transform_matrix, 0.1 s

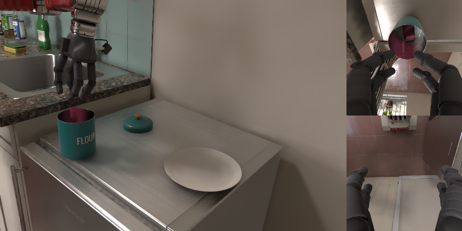R 467 64 333, 0 0 -100, 0 100 0, 126, tips 18 -74 147, 18 74 147, -18 74 147, -18 -74 147. L 338 486 175, -8 -22 -97, 100 -7 -7, 34, tips 18 25 146, 18 -25 147, -18 -25 147, -18 25 147. Camera 993 90 457, -57 71 -41, 76 65 7
right matrix: -1.000 -0.001 -0.002 0.467 -0.001 1.000 0.000 0.064 0.002 0.000 -1.000 0.333; gripper: 0.126; thumb: 0.018 -0.074 0.147; index: 0.018 0.074 0.147; middle: -0.018 0.074 0.147; ring: -0.018 -0.074 0.147
left matrix: 0.054 0.995 -0.082 0.338 0.974 -0.070 -0.215 0.486 -0.220 -0.068 -0.973 0.175; gripper: 0.034; thumb: 0.018 0.025 0.146; index: 0.018 -0.025 0.147; middle: -0.018 -0.025 0.147; ring: -0.018 0.025 0.147

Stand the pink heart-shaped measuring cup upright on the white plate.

right matrix: -1.000 -0.001 -0.001 0.467 -0.001 1.000 0.000 0.064 0.001 0.000 -1.000 0.333
left matrix: 0.000 0.997 -0.083 0.336 0.975 -0.018 -0.221 0.486 -0.221 -0.081 -0.972 0.171; index: 0.018 -0.025 0.146; middle: -0.018 -0.025 0.146; ring: -0.018 0.025 0.146
